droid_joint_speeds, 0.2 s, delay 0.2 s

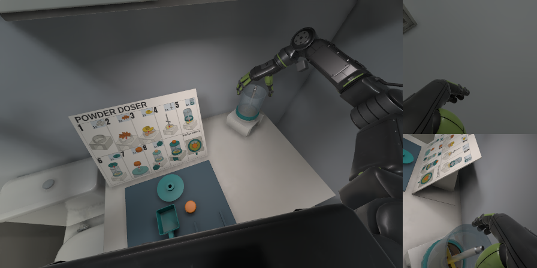R joints 80 53 -70 66 111 -81 -60, 550 -325 1034, -2 -1 -100, 33 95 -2, 96, tips 15 -18 120, 21 112 121, 4 112 122, -12 112 119, -28 110 98. L joints -1 45 74 114 88 -55 58, 328 546 1349, 82 -55 17, -48 -81 -33, 96, tips 15 12 123, 21 -106 124, 4 -106 125, -13 -107 122, -28 -104 102. Torso joints 462. Base. Head -10 53. Camera 94 -13 1422, 59 -11 -80, -18 -98 0

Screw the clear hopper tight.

[0.00, -0.01, 0.02, -0.05, 0.02, -0.05, -0.06, 0.00, 0.000, 0.000, 0.000, 0.000, 0.000, 0.000, 0.000, 0.000, 0.000, 0.000, 0.000, 0.000, 0.000, 0.000, 0.000, 0.00, 0.00, 0.01, 0.01, 0.00, 0.00, 0.00, 0.00, 0.000, 0.000, 0.000, 0.000, 0.000, 0.000, 0.000, 0.000, 0.000, 0.000, 0.000, 0.000, 0.000, 0.000, 0.000, 0.000, 0.000, 0.000, 0.00, 0.00, 0.00]
